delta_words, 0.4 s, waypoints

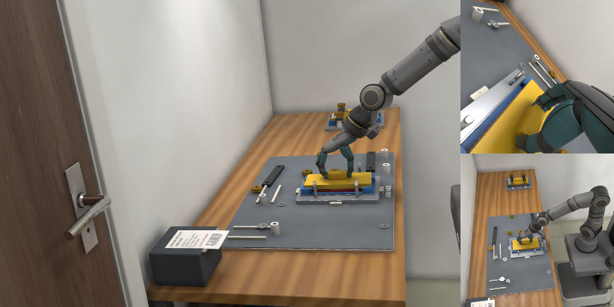R 201 517 1295, 1 100 1, -96 0 26, 43, tips 12 11 104, 18 67 106, 3 67 106. Base. Camera 1338, -4 31 95, 99 14 0

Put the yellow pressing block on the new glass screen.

R right 0 open 10t500493500i500506500m500506500 B500500500
